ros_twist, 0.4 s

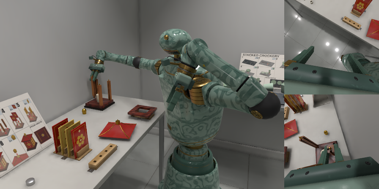R 549 -555 196, 45 51 -74, 76 -65 1, 17. L 306 374 329, 43 0 -90, -32 -93 -15, 110. Base. Camera 604 1119 649, -23 -91 -33, -97 26 -2

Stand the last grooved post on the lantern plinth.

right_twist: {linear: {x: 0.072, y: 0.078, z: -0.004}, angular: {x: 0.01, y: 0.03, z: 0.00}}
right_gripper: {position: 0.000}
left_twist: {linear: {x: 0.000, y: 0.000, z: 0.000}, angular: {x: 0.00, y: 0.00, z: 0.00}}
left_gripper: {position: 0.110}
cmd_vel: {linear: {x: 0.000, y: 0.000}, angular: {z: 0.000}}
